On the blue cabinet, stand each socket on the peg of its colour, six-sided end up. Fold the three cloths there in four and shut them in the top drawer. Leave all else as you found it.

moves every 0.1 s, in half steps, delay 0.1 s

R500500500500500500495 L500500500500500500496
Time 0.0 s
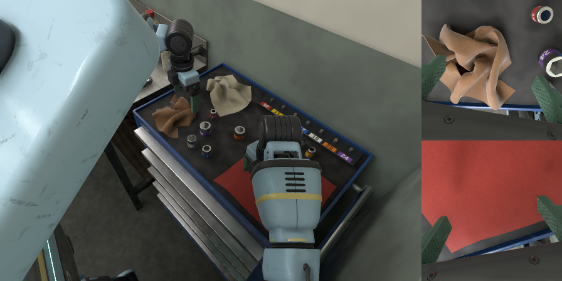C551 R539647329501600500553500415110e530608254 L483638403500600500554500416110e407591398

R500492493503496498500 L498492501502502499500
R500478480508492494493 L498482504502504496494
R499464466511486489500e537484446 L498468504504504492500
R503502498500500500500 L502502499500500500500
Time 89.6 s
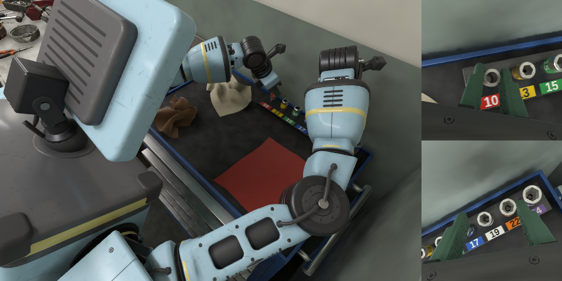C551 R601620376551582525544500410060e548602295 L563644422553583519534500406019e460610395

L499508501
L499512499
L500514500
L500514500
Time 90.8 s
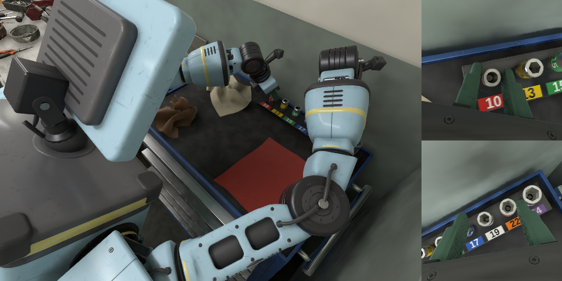C551 R601620376551582525544500410060e548602295 L563649423553583519534500406032e459613396

hold
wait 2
R494502500499500501500 L496490499
R489504500500498503500 L490478496
R480506501499496504500 L481466494
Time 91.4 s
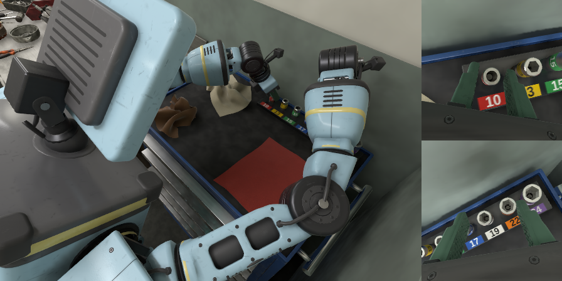C551 R600621376550583525544500410060e548602294 L562646422553583519534500406032e458613399

R476510499496496504500 L471458492
R469512501497494506500 L455456496497496506500
R463514501496492507497 L436460501496494510500e463478551
R460516498495492509500 L421464505495492511500e449480560
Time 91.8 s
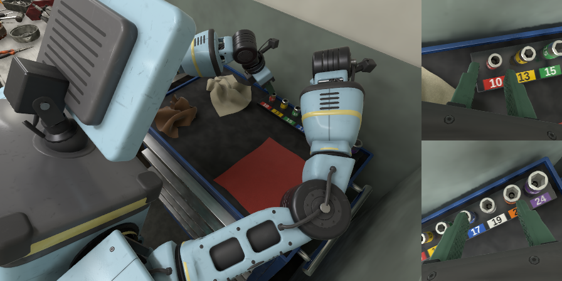C551 R593623376546586525548500412060e549604293 L553637421550584520536500407032e451610409

R459516500495492509495 L410468508493492513500
R459514500495492509500 L408476501495492514500
R459516500493490510500 L413484490495492514503
R460518498492490509500 L424492475493490513500
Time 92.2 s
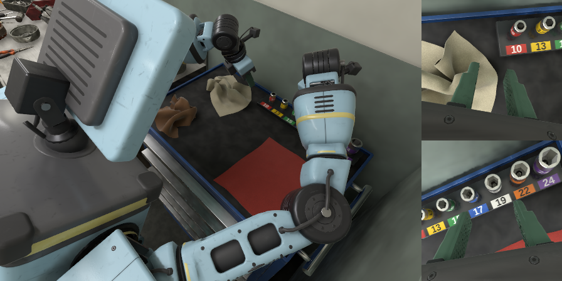C551 R585626376539589524553499415055e549605293 L535632422542589519542500409033e442608418

R460518498493490510496 L434500462492490514500
R459516500493492510500 L436504454491490516500e482498513
R460516498493492510500 L435506450491490516504e483494512
R459518497495490509500 L430506448491488516500e483496512
